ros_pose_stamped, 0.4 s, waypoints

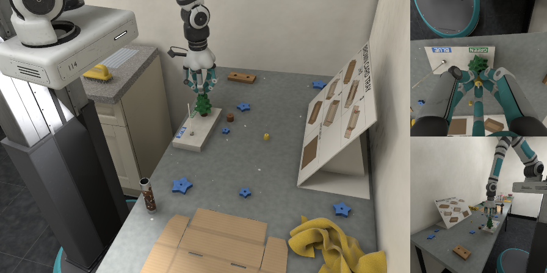R 293 328 937, 0 0 -100, 73 68 0, 19, tips 0 -18 145, 16 -5 146, 10 14 146, -10 14 145, -16 -5 146. Base. Camera 818 -552 1568, -40 66 -64, 88 46 -7
pose: {position: {x: 0.2925, y: 0.3275, z: 0.9372}, orientation: {x: -0.397, y: -0.918, z: -0.001, w: 0.001}}
gripper: {position: 0.0186}
thumb: {thumb_x: 0.0000, thumb_y: -0.0175, thumb_z: 0.1453}
index: {index_x: 0.0163, index_y: -0.0053, index_z: 0.1457}
middle: {middle_x: 0.0100, middle_y: 0.0138, middle_z: 0.1458}
ring: {ring_x: -0.0101, ring_y: 0.0141, ring_z: 0.1453}
little: {little_x: -0.0163, little_y: -0.0054, little_z: 0.1459}
base: {forward: 0.0000, left: 0.0000, turn_left: 0.000}

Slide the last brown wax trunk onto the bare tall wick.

pose: {position: {x: 0.2930, y: 0.3275, z: 0.9582}, orientation: {x: -0.407, y: -0.913, z: 0.000, w: 0.001}}
gripper: {position: 0.0295}
thumb: {thumb_x: 0.0000, thumb_y: -0.0234, thumb_z: 0.1458}
index: {index_x: 0.0224, index_y: -0.0073, index_z: 0.1462}
middle: {middle_x: 0.0142, middle_y: 0.0194, middle_z: 0.1463}
ring: {ring_x: -0.0139, ring_y: 0.0189, ring_z: 0.1459}
little: {little_x: -0.0223, little_y: -0.0074, little_z: 0.1463}
base: {forward: 0.0001, left: 0.0000, turn_left: 0.000}
